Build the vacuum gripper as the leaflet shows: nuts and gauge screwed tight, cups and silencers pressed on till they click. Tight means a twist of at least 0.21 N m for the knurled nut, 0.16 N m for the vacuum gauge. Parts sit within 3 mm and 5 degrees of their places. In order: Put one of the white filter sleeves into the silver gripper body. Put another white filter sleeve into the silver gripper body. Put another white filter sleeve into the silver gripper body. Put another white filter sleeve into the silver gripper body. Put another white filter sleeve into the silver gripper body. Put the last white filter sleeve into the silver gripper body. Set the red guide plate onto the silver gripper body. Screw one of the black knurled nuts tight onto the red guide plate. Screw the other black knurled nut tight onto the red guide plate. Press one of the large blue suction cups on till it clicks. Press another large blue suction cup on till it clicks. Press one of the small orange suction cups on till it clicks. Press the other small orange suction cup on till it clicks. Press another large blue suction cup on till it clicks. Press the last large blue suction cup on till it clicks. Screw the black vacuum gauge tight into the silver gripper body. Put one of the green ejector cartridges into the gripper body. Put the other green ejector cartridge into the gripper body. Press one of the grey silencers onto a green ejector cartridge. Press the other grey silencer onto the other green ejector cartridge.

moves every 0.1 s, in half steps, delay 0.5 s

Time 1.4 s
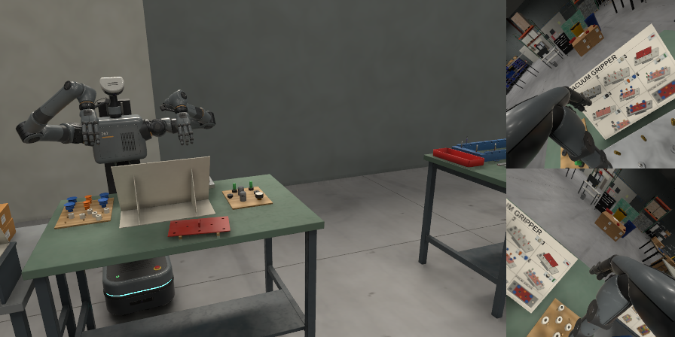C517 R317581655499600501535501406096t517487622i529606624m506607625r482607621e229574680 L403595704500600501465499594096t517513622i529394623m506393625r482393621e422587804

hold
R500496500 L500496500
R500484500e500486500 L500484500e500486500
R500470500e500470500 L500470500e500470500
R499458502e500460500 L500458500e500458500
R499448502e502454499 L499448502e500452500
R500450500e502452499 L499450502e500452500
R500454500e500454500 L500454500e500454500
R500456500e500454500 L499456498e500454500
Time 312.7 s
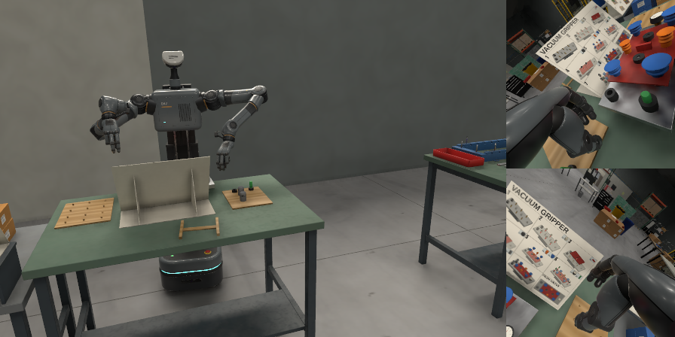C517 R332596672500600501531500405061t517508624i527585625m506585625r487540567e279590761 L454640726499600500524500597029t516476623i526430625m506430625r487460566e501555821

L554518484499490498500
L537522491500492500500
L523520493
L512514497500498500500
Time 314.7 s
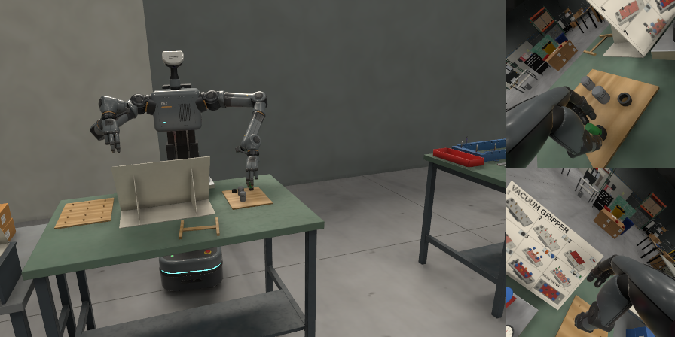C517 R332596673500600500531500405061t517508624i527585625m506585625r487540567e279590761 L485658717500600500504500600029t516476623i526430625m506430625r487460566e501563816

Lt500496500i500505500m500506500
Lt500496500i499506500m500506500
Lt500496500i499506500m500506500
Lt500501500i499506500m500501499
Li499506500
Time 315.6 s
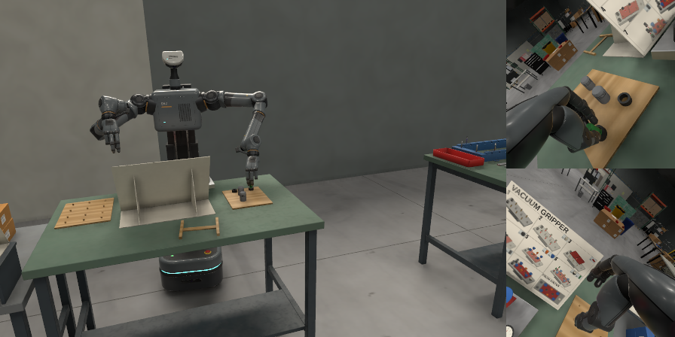C517 R332596673500600501531500405061t517508624i527585625m506585625r487540567e279590761 L485658717500600500504500600010t517468624i524442625m506442626r487460566e501563816

Lt501488497i500505498m500507497r500500497
Lt500489497r500500497
hold
Lr500500497
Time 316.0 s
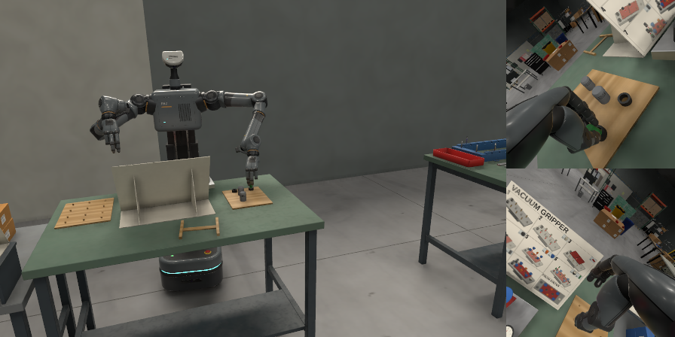C517 R332596672500600501531500405061t517508624i527585625m506585625r487540567e279590761 L485658717500600500504500600008t517468624i524444625m506443625r487460566e501563816

hold
hold
L500478500r500499498
L498456499
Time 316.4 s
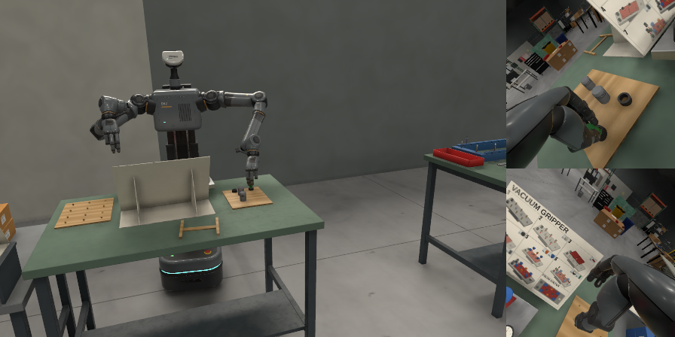C517 R332596673500600501531500405061t517508624i527585625m506585625r487540567e279590761 L485658717500600500504500600007t517467623i524444625m506443625r487460561e501563816

L483440499
L463436500498502501500r500499499
L437442497498506501500
L415458495500508500500t500487496i500506498m500508497r500499499
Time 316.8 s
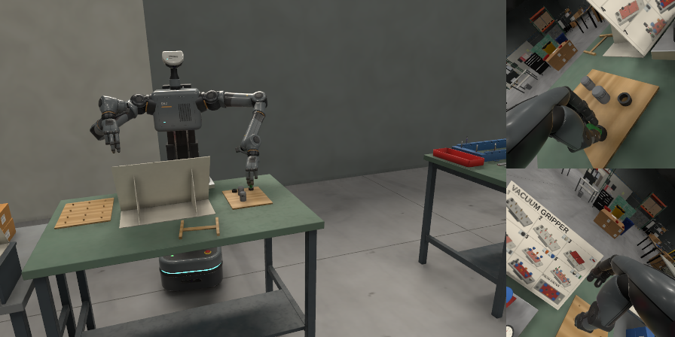C517 R332596673500600501531500405061t517508624i527585625m506585625r487540567e279590761 L485658717500600500504500600007t517467623i524444625m506443625r487460559e501563816

L407464494502508499500r500499499
L403468495502508499500e494504473
L403466495500508500500t501485495i499507497m500509495e493504469
L403466495500508500500t501484495e492508465
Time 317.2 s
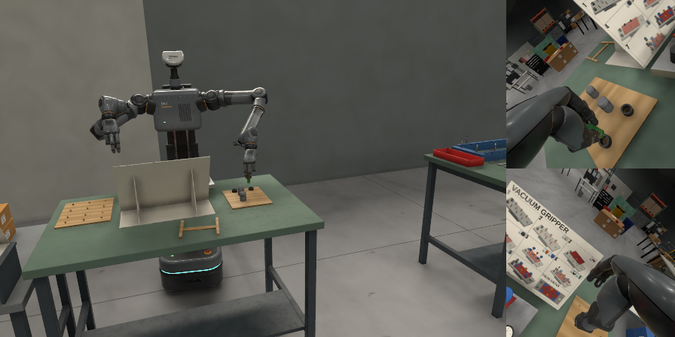C517 R332596673500600501531501405061t517508624i527585625m506585625r487540567e279590761 L481646717500600499504501600007t517467623i524444625m506443625r487459557e501557819

L405468496500508500500e491512463
L407470496500510500500m500509496e488510458
L413472496501508502500e490512459
L422482497501506502500t501487496i500506498m500508497e486514460
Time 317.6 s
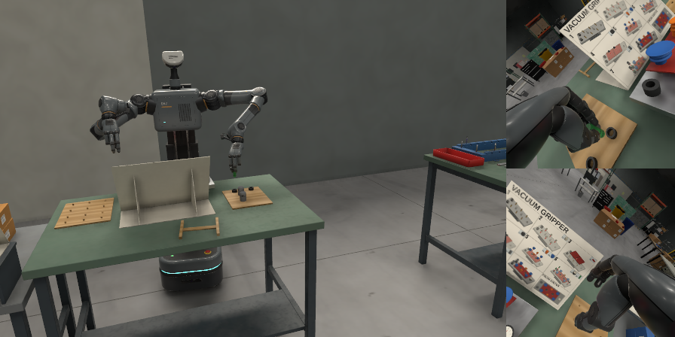C517 R332596672500600501531501405061t517508624i527585625m506585625r487540567e279590761 L459637715500600500511500599007t517466623i524444625m506443626r486457556e500557814

L445506497500504500500t501489497i500504499m500507497e487522468
L466526497500504500500
L483534499i500505498
L496530499
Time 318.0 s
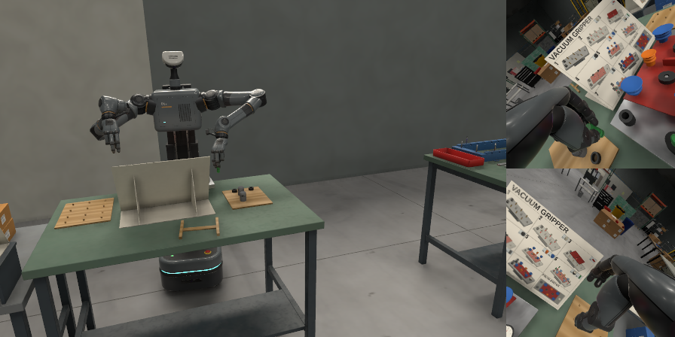C517 R332596672500600500531500405061t517508624i527585625m506585625r487540567e279590761 L438630714501600500517500598006t517466623i524445624m506443625r486457556e498559805

L501518502498500501500
L501506502
hold
hold
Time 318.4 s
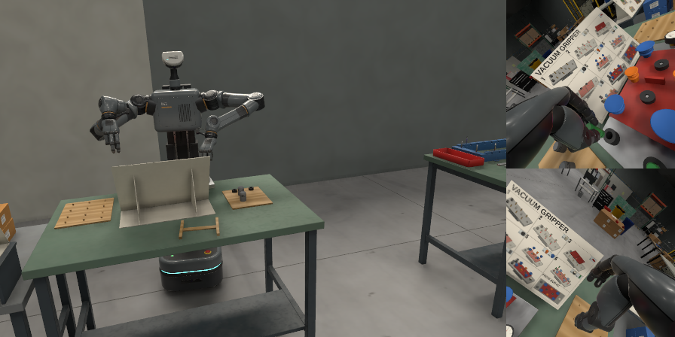C517 R332596672500600501531501405061t517508624i527585625m506585625r487540567e279590760 L428632713500600500520500598007t517466623i524444625m506443625r486457556e496564800

hold
L501504498
L501508498
L500510500
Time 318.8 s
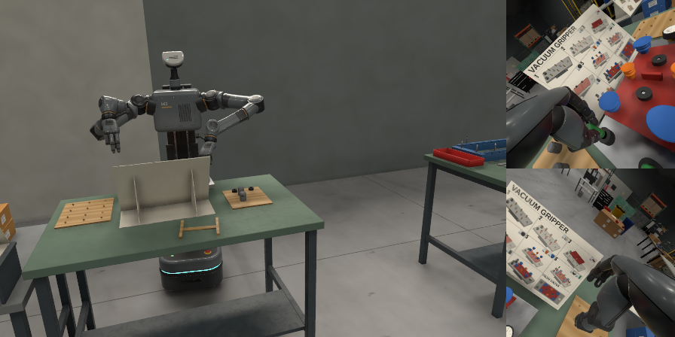C517 R332596672500600501531500405061t517508624i527585625m506585625r487540567e279590760 L427635713500600499520501598007t517466624i524444624m506443625r486457556e496566800

L500510500
L500512500
L500512500
L500510500
L500510500
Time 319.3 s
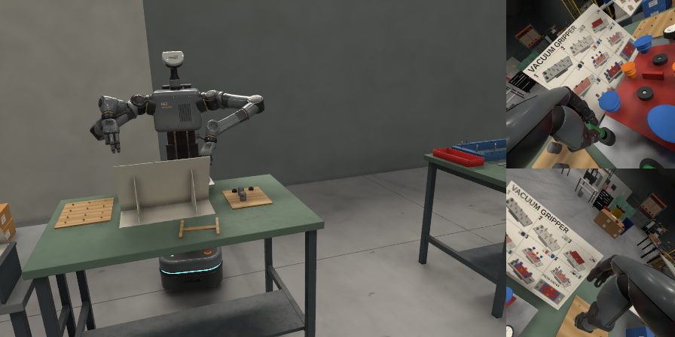C517 R332596672500600501531500405061t517508624i527585625m506585625r487540567e279590760 L428636713500600499520501598007t517466624i524444624m506443625r486457556e496566800

L500510500
L500510500
L500512500
L500512500
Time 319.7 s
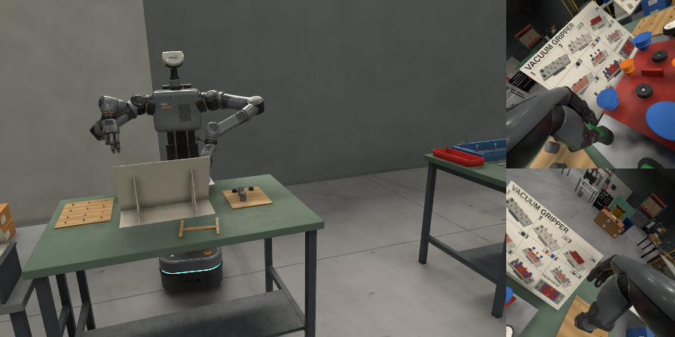C517 R332596672500600501531500405061t517508624i527585625m506585625r487540567e279590760 L428639713500600499520501598007t517466624i524444624m506443625r486457556e495568799

L500512500
L500510500
L500510500
L500510500
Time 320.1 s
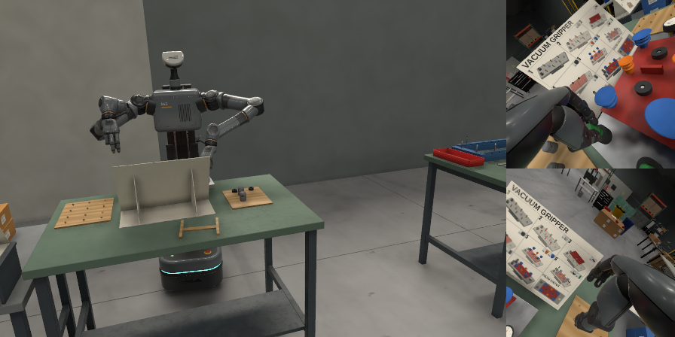C517 R332596672500600501531500405061t517508624i527585625m506585625r487540567e279590760 L428641713500600499520501598007t517466624i524444624m506443625r486457556e495569799

L502508499
L500500500t500487496m500508496
hold
hold
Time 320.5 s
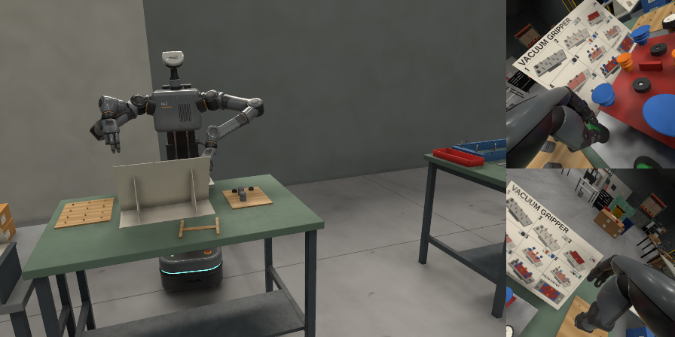C517 R332596673500600501531500405061t517508624i527585625m506585625r487540567e279590760 L427644713500600499520501598007t517466624i524444624m506443625r486457556e495571799

L502500499
hold
hold
Lt500489497i500504499m500507498
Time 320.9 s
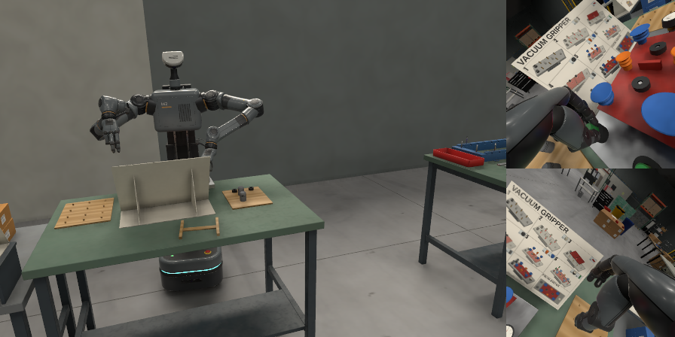C517 R332596673500600500531500405061t517508624i527585625m506585625r487540567e279590760 L427644713500600499520501598007t517466624i524444624m506443625r486457556e495571799

L502498499t500496499i500502500m500503499
Lt500501500i500499500m500499500
L500496500t500501500
Lt500502500i500498500m500498500
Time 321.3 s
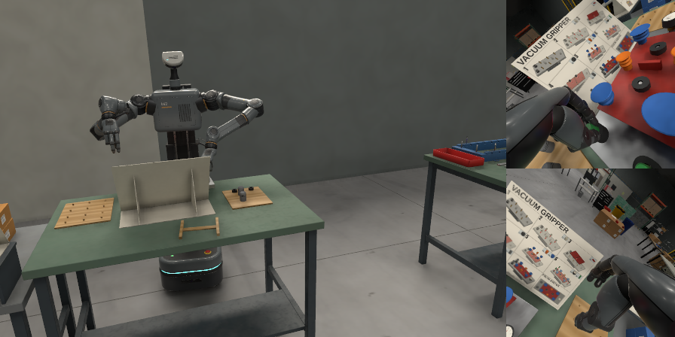C517 R332596673500600500531500405061t517508624i527585625m506585625r487540567e279590760 L427644713500600499520501598007t516466624i524444624m506443625r486457556e495571799

L500496500t500502500i500497500m500498500
L500496500t500505500i501493500m500494500r500500501
L500494500t500509500i501487500m500489499r500501505
L500478500t500514500i502484500m500485499
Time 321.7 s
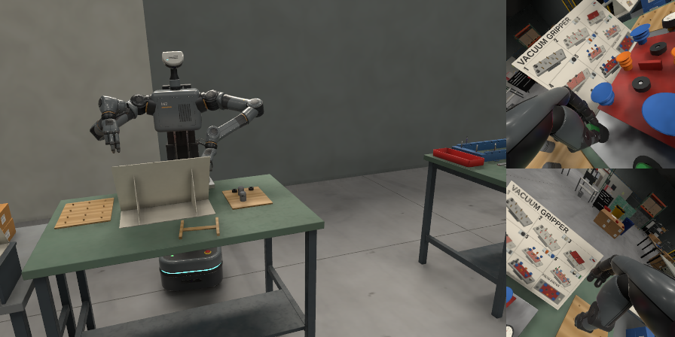C517 R332596673500600501531500405061t517508624i527585625m506585625r487540567e279590760 L428644713500600499520501598009t517468624i524444625m506442626r486457556e495571799

L502462499t500512500i501486500m500486499r500501505
L515450496i501491500r500501505
L533452491502498499500r500501505
L560476483502496499500r500501504
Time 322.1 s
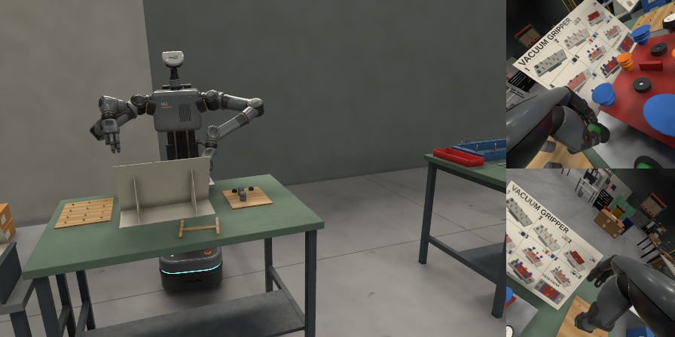C517 R332596672500600501531500405061t517508624i527585625m506585625r487540567e279590760 L428643713500600499520501598021t516473624i525437625m506436625r486458557e495570799

L580510475500496500500
L588532473500494500500
L588542473
L582542474500496500500
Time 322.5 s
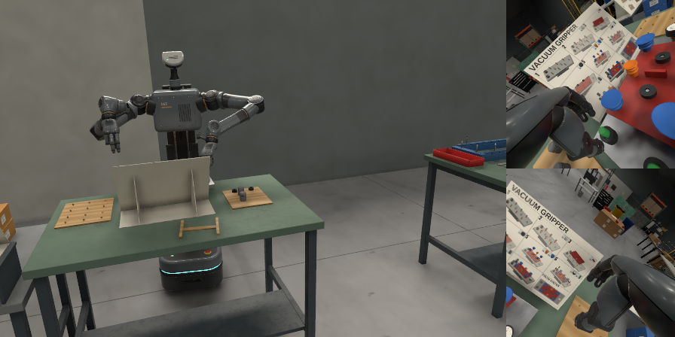C517 R332596673500600501531500405061t517508624i527585625m506585625r487540567e279590760 L431634712500600499520501598046t516484624i526423625m506422624r487459564e496564801

L578540475500494500500e499502496
L571538478
L565534479499496498500
L554530484
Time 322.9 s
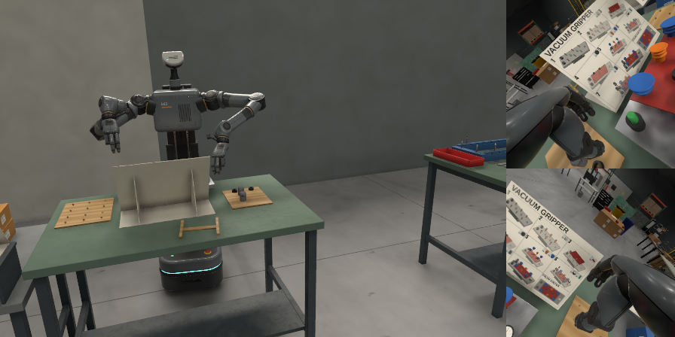C517 R333596672500600500531500405061t517508624i527585625m506585625r487540567e279590760 L449639706500600500516500599047t516485624i526422625m506422624r487460566e498563805

L542526488500498500500
L531526491500498500500
L517522495
L508514498
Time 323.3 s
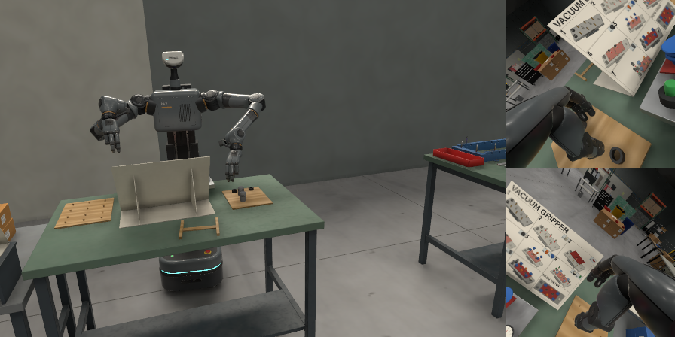C517 R332596673500600500531500405061t517508624i527585625m506585625r487540567e279590760 L463646702500600500514500599047t516485624i526422625m506422624r487460566e497564804

hold
hold
hold
L499512502
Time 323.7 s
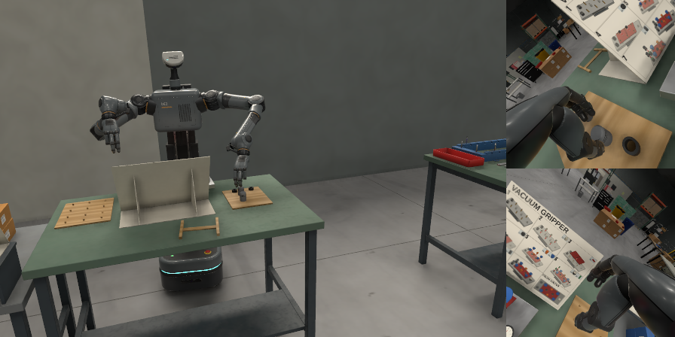C517 R332596673500600500531500405061t517508624i527585625m506585625r487540567e279590760 L472652699500600501512499599047t516485624i526422625m506422624r487460566e497566802

L497524505498500501500
L497528505
L498524501
L500514500
hold
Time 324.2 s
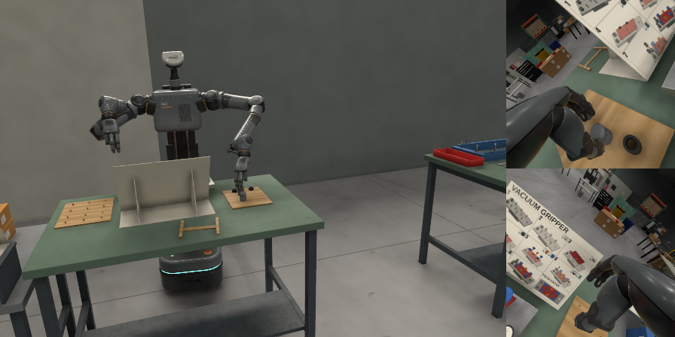C517 R332596673500600501531500405061t517508624i527585625m506585625r487540567e279590760 L472653699500600500512500599047t516485624i526422625m506422624r487460566e496567802

hold
hold
L500500500t500493500i499506500m500505500
Lt500488500i499511500m500511500
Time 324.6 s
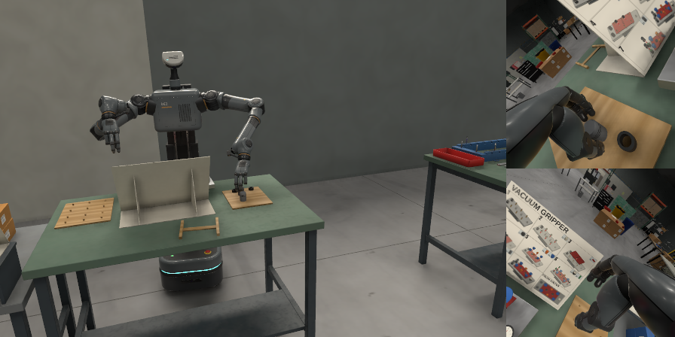C517 R333596673500600501531500405061t517508624i527585625m506585625r487540567e279590760 L472659700500600500512500599047t516485624i526422625m506422624r487460566e496571802

Lt500487500i499512500m500512500
Lt500489500i499511500m500511500
Lt501497499i500502500m500501500
Lt501491497i500503498m500502498r500500498
Lt502484495i500505498m500505497r500500497
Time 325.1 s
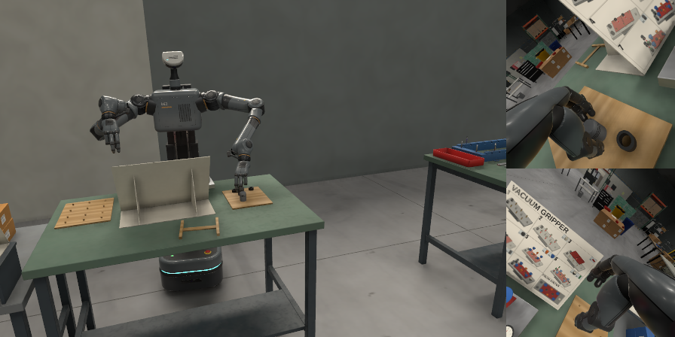C517 R332596672500600501531500405061t517508624i527585625m506585625r487540567e279590760 L472659700500600500512500599037t516480624i526427625m506426624r487460566e496571802

Lt501489497i500504498m500504498
Lt501489498i500506499m500506499r500500497
Lt501490498r500500497
Lm500506498
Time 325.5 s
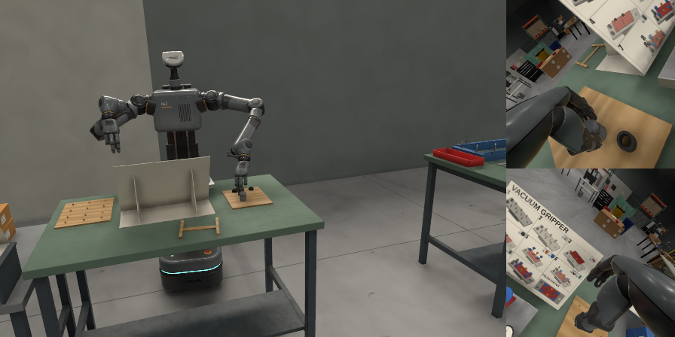C517 R332596673500600501531500405061t517508624i527585625m506585625r487540567e279590760 L472659700500600500512500599027t516475624i525433625m506432625r487460566e496571802

Lr500500497
hold
L500490500
L499470502500498500500r500499498
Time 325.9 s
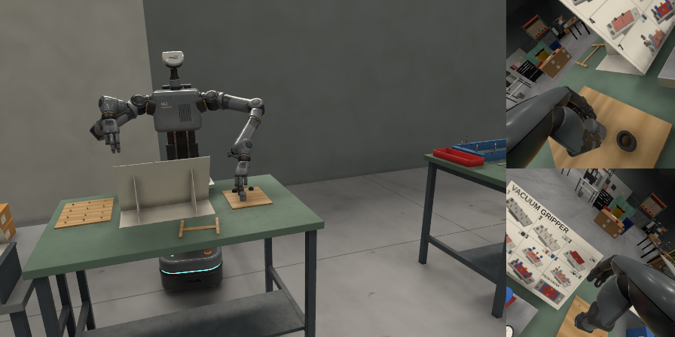C517 R332596672500600501531500405061t517508624i527585625m506585625r487540567e279590760 L472659700500600500512500599025t517473623i525433624m506431624r487460563e496571802

L486452510500494500500
L467444524500488500500
L448446538500482500500t500488497r500499499
L434452546500478500500t501487496i500507498m500507498r500499499
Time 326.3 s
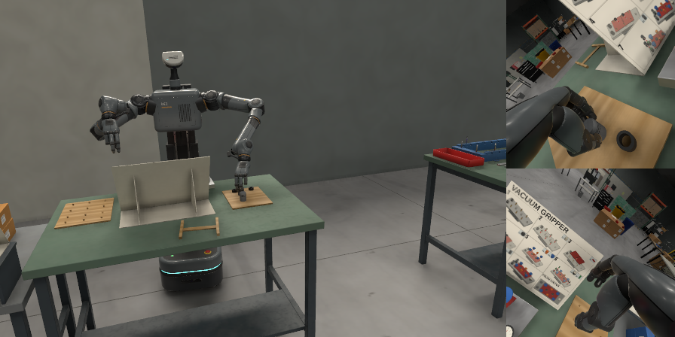C517 R332596672500600501531501405061t517508624i527585625m506585625r487540567e279590760 L472659700500600500512500599025t517473623i525433625m506432624r487460559e496571802

L425454551502476499500t501485496i499508498e506484513
L423456551502474499500t501484496m500508497r500499499
L425456551500474500500
L425458551501476502500
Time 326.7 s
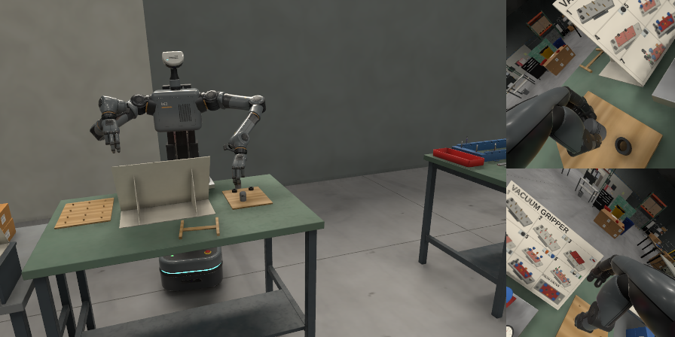C517 R332596672500600501531501405061t517508624i527585625m506585625r487540567e279590760 L467649703500600499505501600025t517473623i525433625m506432624r487459558e498567805

L423460551502476501500
L423466551502474501500
L427472550502476499500
L430480547502478499500
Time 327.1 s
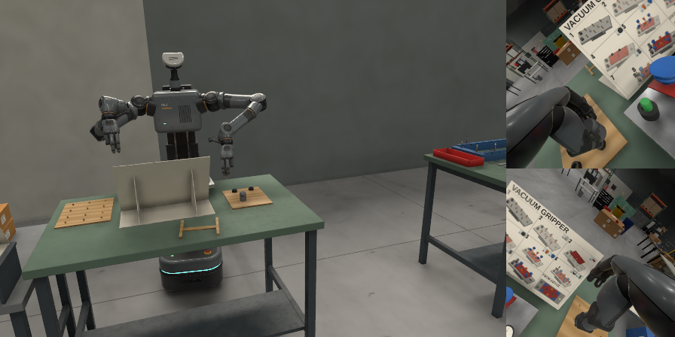C517 R332596672500600501531500405061t517508624i527585625m506585625r487540567e279591760 L449638715501600499484501599024t516473623i525433624m506432624r486457556e499564810

L439488541502480499500
L449498533502482499500
L462510526502488499500
L477520515502494499500
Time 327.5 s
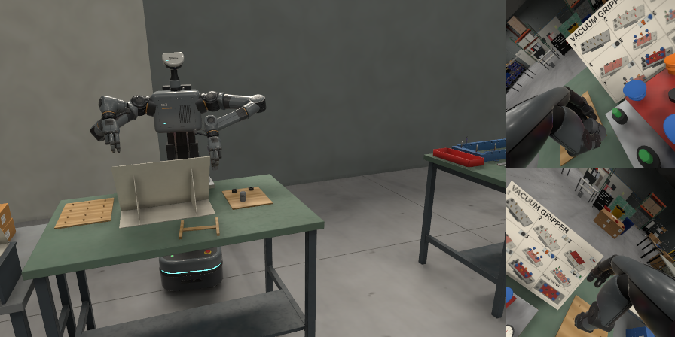C517 R332596673500600501531500405061t517508624i527585625m506585625r487540567e279591760 L433630726500600499466501594024t516473623i525433624m506432624r486457556e497567805

L490520507502496499500t502487497i500506499m500507498
L497510503t502490498i500505499m500506499
hold
Lm500506498
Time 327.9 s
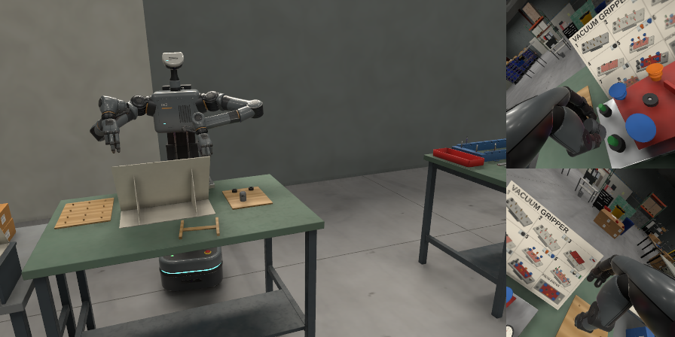C517 R332596672500600501531500405061t517508624i527585625m506585625r487540567e279591760 L422629733500600499454501589024t516473623i525433624m506432624r486457556e493574796

hold
L500502500
L498504499
L498508499
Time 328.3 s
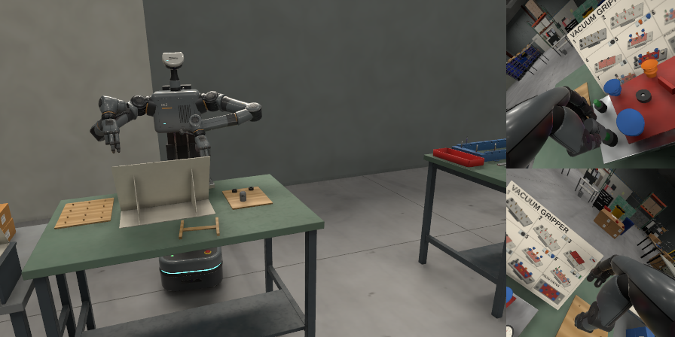C517 R332596672500600501531500405061t517508624i527585625m506585625r487540567e279591760 L421632734500600500452500588025t517474624i525433625m506432625r486457556e492576795

L500510500
L501510502
L500510500
L500510500
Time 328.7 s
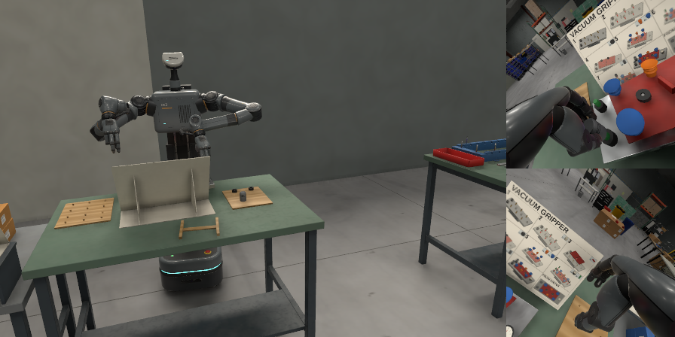C517 R332596672500600501531500405061t517508624i527585625m506585625r487540567e279591760 L421632734500600500452500588025t517474624i525433625m506432624r486457556e492576795

L500510500
L500510500
L500510500
L500510500
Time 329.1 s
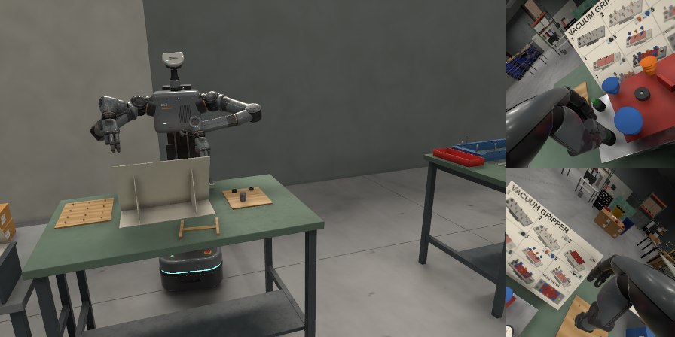C517 R332596673500600501531500405061t517508624i527585625m506585625r487540567e279591760 L421634734500600500453500588025t517474624i525433625m506432624r486457556e491578795

L500510500t500489497m500505498
L500510500
L501510502
L501510502
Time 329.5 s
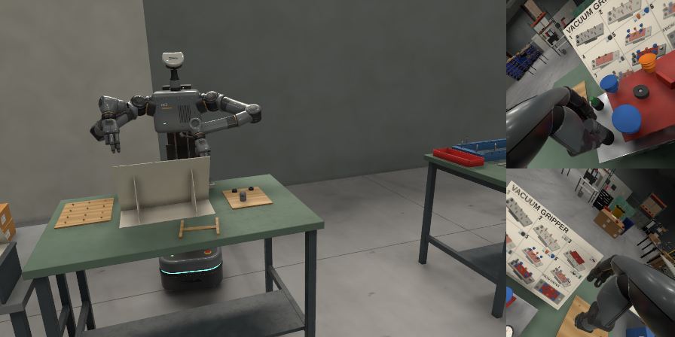C517 R332596672500600501531500405061t517508624i527585625m506585625r487540567e279591760 L421637734500600500453500588025t517474624i525433625m506432624r486457556e491579795

L500510500
L500512500t501487497i500506498m500506498
Lt501485496m500507498
L502500499t502484496i500507498
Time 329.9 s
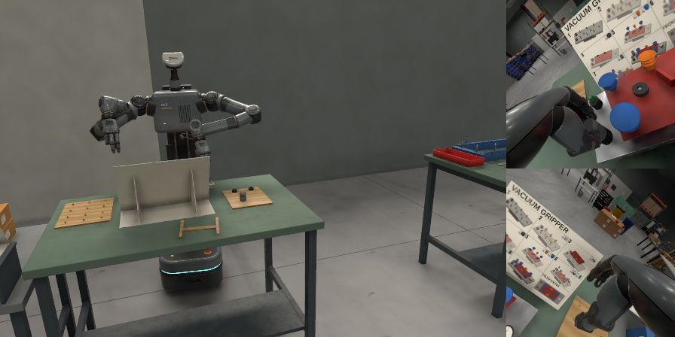C517 R332596672500600501531500405061t517508624i527585625m506585625r487540567e279591760 L421639734500600500452500588025t516473623i525433625m506432624r486457556e491580795

hold
hold
hold
hold
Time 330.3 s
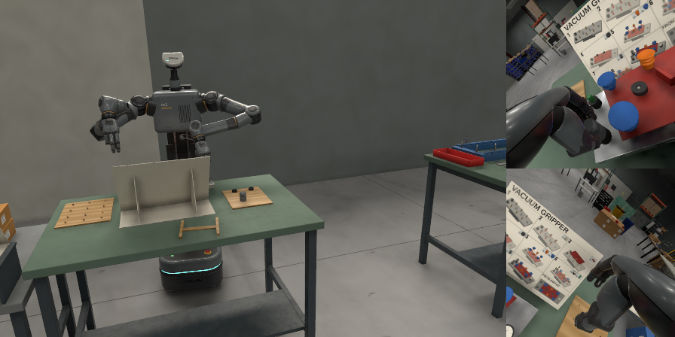C517 R332596673500600500531500405061t517508624i527585625m506585625r487540567e279591760 L420639734500600500453501588024t516474623i525434624m506432624r486457556e491581795

hold
L500500500t501491498i500504499m500504499
Lt500499500i500501500m500501500
L502498499t500501500i500499500m500499500
L501496502t500502500i500498500m500498500
L501496502t500502500i500498500m500498500
L500492500t500502500i500497500m500497500
L500476500t500508500i501491500m500492500r500501503
L505462496r500501505
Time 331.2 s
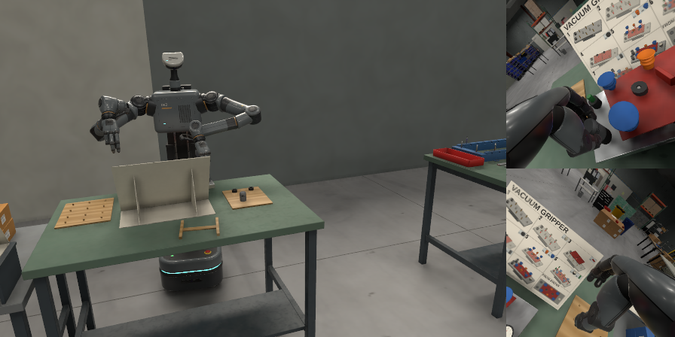C517 R332596672500600501531500405061t517508624i527585625m506585625r487540567e279591760 L421639734500600500452500588025t516474623i525434624m506432624r486457556e491580795

L524460476r500501505
L545468454t501503500r500501505
L561488437r500501505
L569508430r500501504e510478514
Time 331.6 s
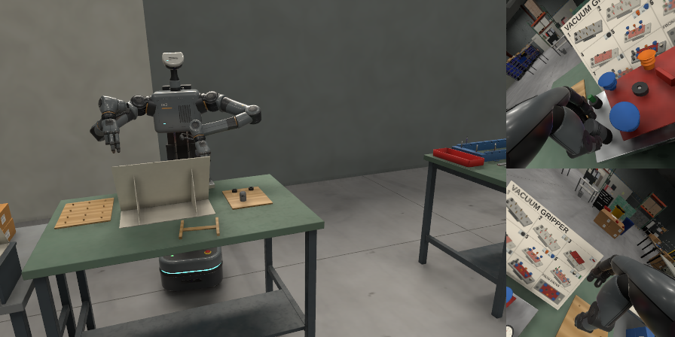C517 R332596672500600501531501405061t517508624i527585625m506585625r487540567e279591760 L421638734500600500452500588030t516477623i526431624m506430624r486457556e491580795

L571520428r500501503e510482512
L571524428
L569528430498500501500
L567532431
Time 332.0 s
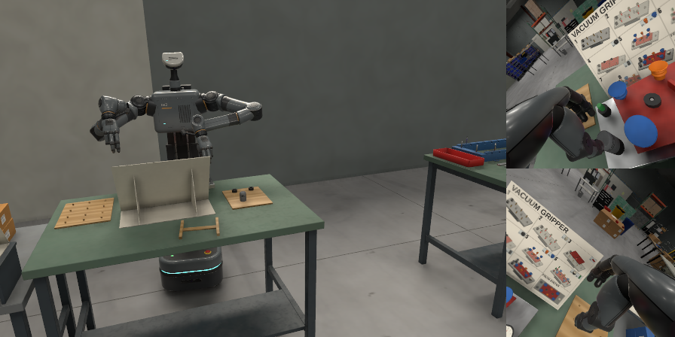C517 R332596673500600500531500405061t517508624i527585625m506585625r487540567e279591760 L426631729501600500452500588045t516484623i526423624m506422624r487458562e493575796

L569534430
L569534430
L568532433
L566532433
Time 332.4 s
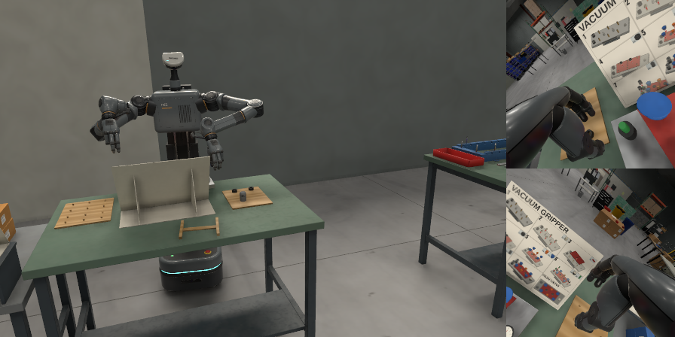C517 R332596672500600500531500405061t517508624i527585625m506585625r487540567e279591760 L441634714500600501453499588046t517484624i526423624m506422624r487460566e494572798

L561530439e482510474
L553528445
L545524454
L537524462
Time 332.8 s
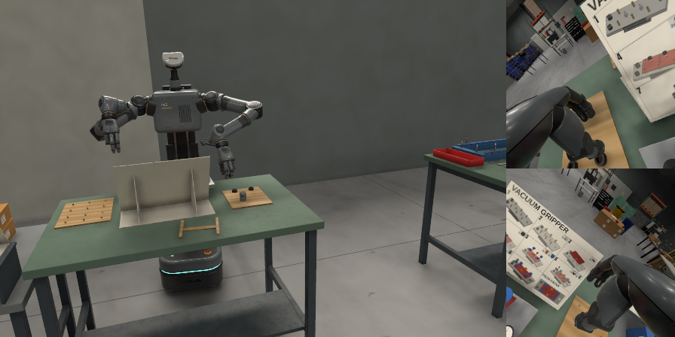C517 R332596673500600500531500405061t517508624i527585625m506585625r487540567e279591760 L456641698500600501453499588046t517484624i526423624m506422624r487460566e493574796

L525522472
L514522483
L507516494
L502506499
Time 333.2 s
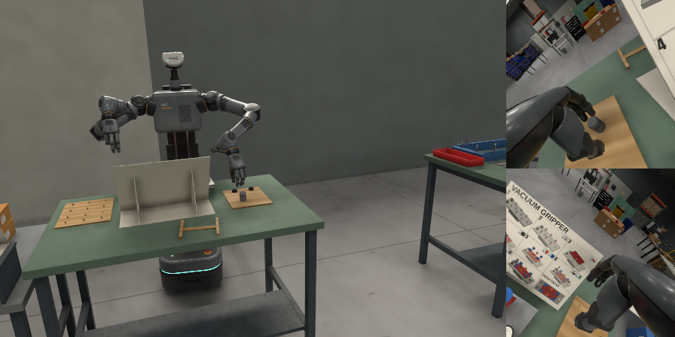C517 R332596672500600500531500405061t517508624i527585625m506585625r487540567e279591760 L471648684500600501453499588046t517484624i526423624m506422624r487460566e488578789

hold
hold
hold
L499514502
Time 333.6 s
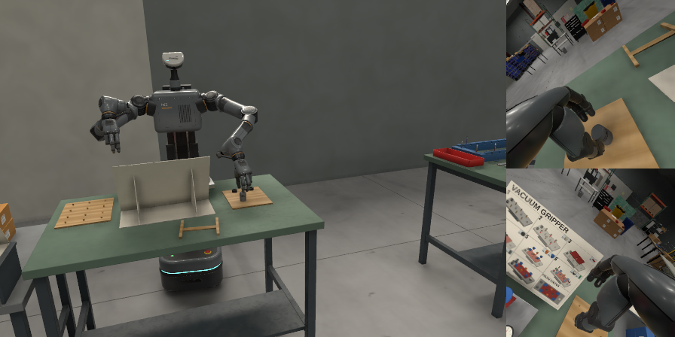C517 R332596672500600501531500405061t517508624i527585625m506585625r487540567e279591760 L475652679500600500453500588046t517484624i526423624m506422624r487460566e485580786

L497528505
L497532505
L501526502
L500516500
hold
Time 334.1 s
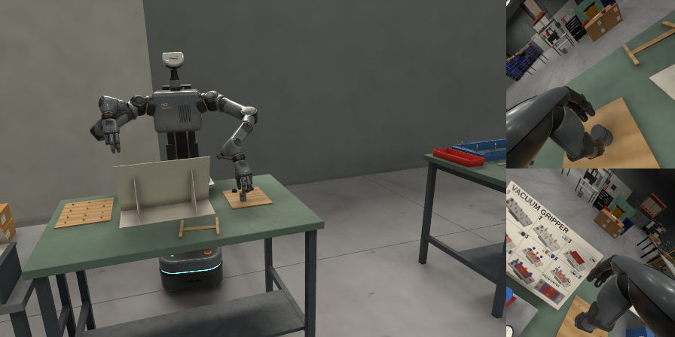C517 R332596672500600501531500405061t517508624i527585625m506585625r487540567e279591760 L476653679500600500453500588046t517484624i526423624m506422624r487460566e485581786

hold
hold
Lt500494500i500505500m500505500
Lt500489500i499510500m500511500
